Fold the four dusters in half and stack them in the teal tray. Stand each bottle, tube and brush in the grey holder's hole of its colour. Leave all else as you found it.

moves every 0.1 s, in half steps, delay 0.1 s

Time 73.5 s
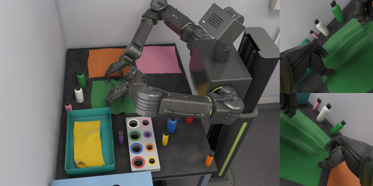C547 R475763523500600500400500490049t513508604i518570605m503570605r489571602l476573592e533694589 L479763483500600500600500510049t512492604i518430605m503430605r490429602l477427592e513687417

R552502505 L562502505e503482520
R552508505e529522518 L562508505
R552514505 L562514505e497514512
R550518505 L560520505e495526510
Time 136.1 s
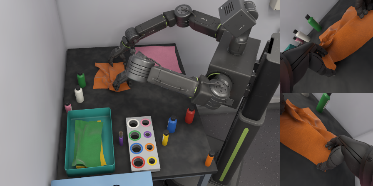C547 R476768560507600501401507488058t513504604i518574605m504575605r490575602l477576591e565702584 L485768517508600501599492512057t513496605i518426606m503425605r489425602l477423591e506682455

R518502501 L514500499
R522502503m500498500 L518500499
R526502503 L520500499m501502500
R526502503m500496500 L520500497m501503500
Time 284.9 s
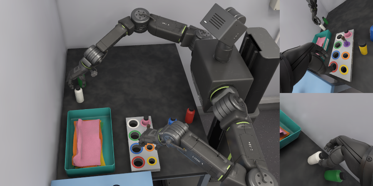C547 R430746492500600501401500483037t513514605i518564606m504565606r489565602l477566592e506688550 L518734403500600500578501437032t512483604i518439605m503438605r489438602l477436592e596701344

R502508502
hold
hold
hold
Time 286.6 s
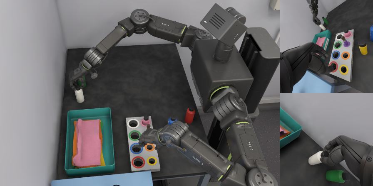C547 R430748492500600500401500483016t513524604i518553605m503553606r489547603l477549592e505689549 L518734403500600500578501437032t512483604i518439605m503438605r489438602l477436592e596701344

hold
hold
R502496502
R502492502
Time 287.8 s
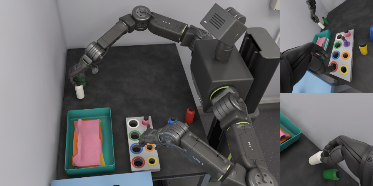C547 R433740492500600500402500483016t512524604i518552605m503553606r489546603l476548592e507686551 L518734403500600500578501437032t512483604i518439605m503438605r489438602l477436592e596701344

R564472497500492500500i499491497m500493498e520474533
R568480496500492500500e520476531
R568490494500492500500
R569494490500492498500
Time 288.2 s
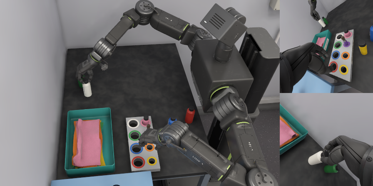C547 R443735491499600500403499478015t512525604i518552606m503553606r489546602l476548592e510681556 L518734403500600500578501437032t512483604i518439605m503438605r489438602l477436592e596701344

R571496486500492498500
R573496484500492498500
R573494480500492498500
R573496478500492498500
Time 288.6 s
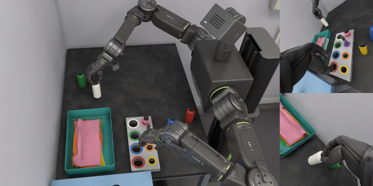C547 R455735488499600501404499473015t512525604i518552605m503553606r489546602l476548592e513679561 L518734403500600500578501437032t512483604i518439605m503438605r489438602l477436592e595701344

R573498474500492498500
R574498472500492500500
R572496472500492500500
R568498470500492500500
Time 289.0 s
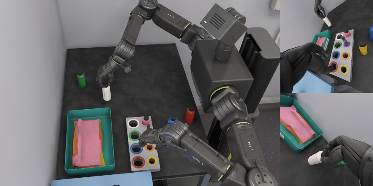C547 R468734483499600501405499469015t512525604i518552605m503553606r489546602l476548592e514678562 L518734403500600500578501437032t512483604i518439605m503438605r489438602l477436592e595701344

R564498469500494498500t502515496m501493497e497486486
R560500467500494498500e495484480
R556498465500494498500
R552498461500492500500
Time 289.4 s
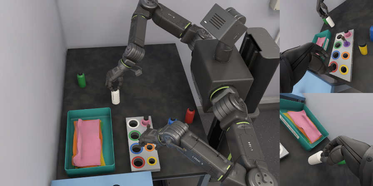C547 R479734478499600501406500465015t513524604i518552605m504553606r489546602l476548592e514676560 L518734403500600500578500437032t512483604i518439605m503438605r489438602l477436592e595701344

R550498455498492500500
R549500448498492500500
R545502444500494498500
R543502442500494498500
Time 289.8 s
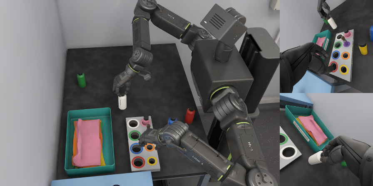C547 R487734469499600500408499461015t513524605i518552605m504553606r489546602l476548592e512674554 L518734403500600500578501437032t512483604i518439605m503438605r489438602l477436592e595701344

R539502442500494500500
R537502446498494500500
R533504450498494500500e491490445
R530504456e497480448
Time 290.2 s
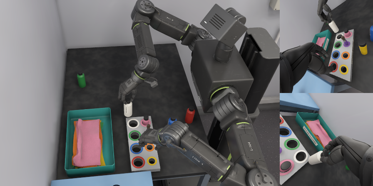C547 R494735459500600501409500458015t513524605i518552605m504553606r489546602l476548592e509673544 L518734402500600500578501437032t512483604i518439605m503438605r489438602l477436592e595701344

R526506463500496500500e503472450
R522506471e502480458
R517508477e500492468
R513506483498498500500e497500476
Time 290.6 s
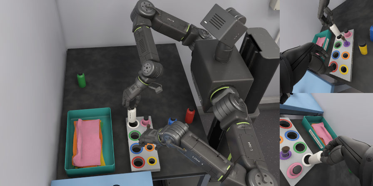C547 R498737452500600501410500456015t513524605i518552605m504553606r489546602l476548592e508669535 L518734402500600500578501437032t512483604i518439605m503438605r489438602l477436592e595701344

R509504488
R506502492
hold
hold
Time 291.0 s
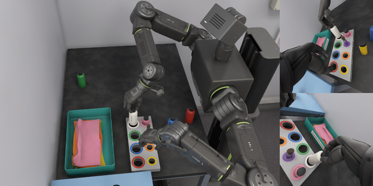C547 R499738449500600500411500455015t513524605i518552605m504553606r489546602l476548592e508669532 L518734402500600500578501437032t512483604i518439605m503438605r489438602l477436592e595701344

hold
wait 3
R502500504
hold
hold
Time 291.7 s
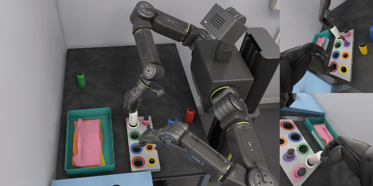C547 R499738449500600500411500455015t513524605i518552605m504553606r489546603l476548592e508669531 L518734402500600500578501437032t512483604i518439605m503438605r489438602l477436592e595701344

hold
hold
R502500502502500502500
R502502502504500502500
R502504500
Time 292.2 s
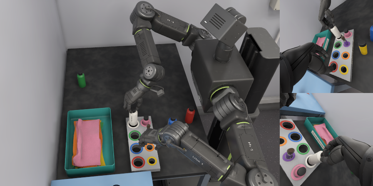C547 R499738450499600501411500455015t513524605i518552605m504553606r489546603l476548592e508669531 L518734402500600500578501437032t512483604i518439605m503438605r489438602l477436592e595701344

R502506500504500500500
R504508502
R504510502
R502512502
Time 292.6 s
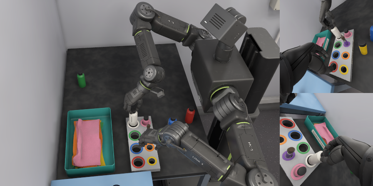C547 R500739450499600503411501455015t513524605i518552605m504553606r489546602l476548592e508669530 L518734402500600500578501437032t512483604i518439605m503438605r489438602l477436592e595701344

R502512502
R502512502
R502512502
R502512502
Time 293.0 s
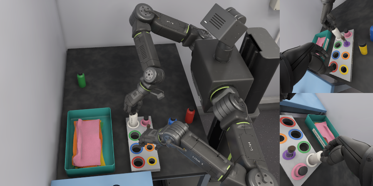C547 R500742450499600503411501455015t513524605i518552605m504553606r489546602l476548592e507670529 L518734402500600500578501437032t512483604i518439605m503438605r489438602l477436592e595701344

R502512502
R502512502
R502514502
R502514502
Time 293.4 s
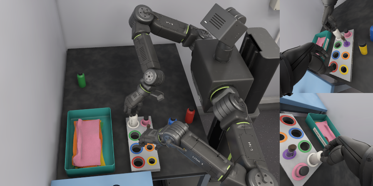C547 R500744450499600503411501455015t513524605i518552605m504553606r489546602l476548592e506672529 L518734402500600500578501437032t512483604i518439605m503438605r489438602l477436592e595701344

R502512502
hold
hold
hold
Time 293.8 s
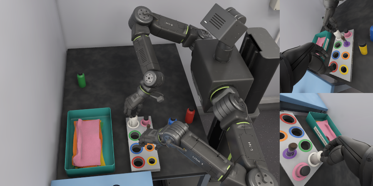C547 R500746450499600503411501455015t513524605i518552605m504553606r489546603l476548592e506673528 L518734402500600500578501437032t512483604i518439605m503438605r489438602l477436592e595701344

R500500502t500508498i500495499m500497499
Rt500500499i500499500m500499500
Rt500499500i500501500m500501500r500501500l500501500
R502500502t500499500i500502500m500502500r500502500l500502500
Rt500499500i500503500m500503500r500503500l500503500
Rt500498500i500503500m500503500r500504500l500504500
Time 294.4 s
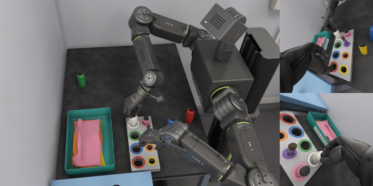C547 R500746450499600503411501455020t512522605i518554606m504555606r489548602l476549592e506673528 L518734402500600500578501437032t512483604i518439605m503438605r489438602l477436592e595701344

Rt500493500i500508500m500508500r500510500l500511500
Rt500492500i500509500m500509500r500515500l500512501
Rt500494500m500507499l500510500
Rt500498500m500503499r500508500l501508499
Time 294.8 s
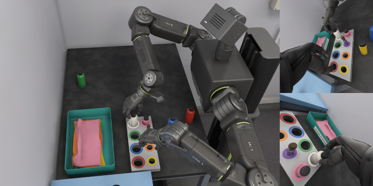C547 R500746450499600503411501455035t512515605i518562606m504563606r489560603l476561593e506673528 L518734402500600500578501437032t512483604i518439605m503438605r489438602l477436592e595701344

hold
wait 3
R502498502
R502496502
R502490502
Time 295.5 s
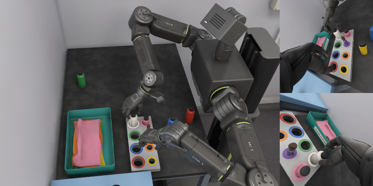C547 R500746450499600503411501455038t512514605i518564606m504565605r489565603l477567591e506673528 L518734402500600500578501437032t512483604i518439605m503438605r489438602l477436592e595701344

R502482502498500502500
R502474502
R502470502
R502468504498498500500
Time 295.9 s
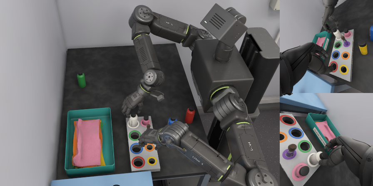C547 R500744450499600502411500455038t512514605i518564606m504565605r489565603l477567591e506672529 L518734402500600500578501437032t512483604i518439605m503438605r489438602l477436592e595701344

R502468504
R495470510498500500500
R487472519498504500500
R474474535498506500500
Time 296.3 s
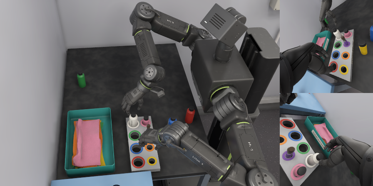C547 R499739450499600501411499454038t512514605i518564606m504565605r489565603l477567591e508669531 L518734402500600500578501437032t512483604i518439605m503438605r489438602l477436592e595701344

R461474550498508500500
R451476563498510498500
R444482571498512498500
R444488571498512500500
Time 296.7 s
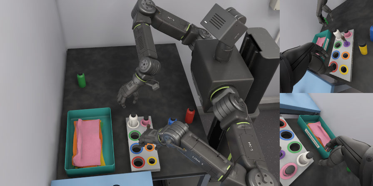C547 R494735456499600500409499458038t512514605i518564606m504565605r489565603l477567591e509668540 L518734402500600500578501437032t512483604i518439605m503438605r489438602l477436592e595701344

R446494565500512500500e515504555
R449496561500512500500
R449498557502512500500
R449498557500512502500
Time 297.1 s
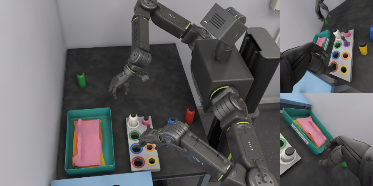C547 R483733469500600499406500465038t512514605i518564606m504565605r489565603l477567591e512670551 L518734403500600500578501437032t512483604i518439605m503438605r489438602l477436592e595701344

R447498557500514502500
R447498559500514500500
R449498559500514500500
R449498559500514500500
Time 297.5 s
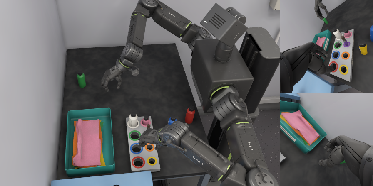C547 R474733479500600499404500473038t512514605i518564606m504565605r489565603l477567591e514672558 L518734403500600500578501437032t512483604i518439605m503438605r489438602l477436592e595701344

R447500557500514502500
R447500557502514500500
R447500557500514500500
R447498555500514500500e507506514
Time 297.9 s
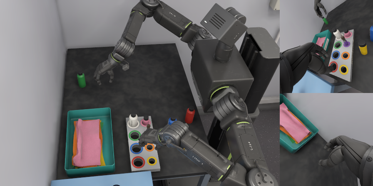C547 R464733489500600499402500481038t512514605i518564606m504565605r489565603l477567591e516674563 L518734403500600500578501437032t512483604i518439605m503438605r489438602l477436592e595701344

R447498555500512502500e505504510
R445498555500512502500
R445498555500512502500
R445500553500512502500
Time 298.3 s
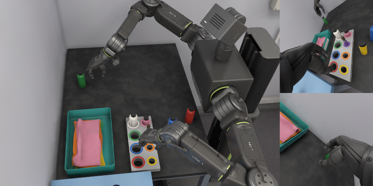C547 R454733498500600499401500488038t512514605i518564606m504565605r489565603l477567591e517675566 L518734403500600500578501437032t512483604i518439605m503438605r489438602l477436592e595701344

R445498553502512502500
R443500553502512500500
R439504555500512500500
R437512555500510500500
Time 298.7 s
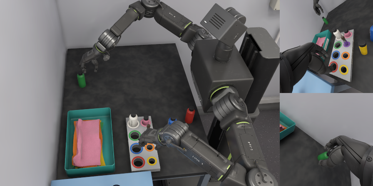C547 R444733508500600500400500496038t512514605i518564606m504565605r489565603l477567591e517677566 L518734403500600500578501437032t512483604i518439605m503438605r489438602l477436592e595701344

R439518553500510502500
R448522543
R462526530500506502500
R477532517
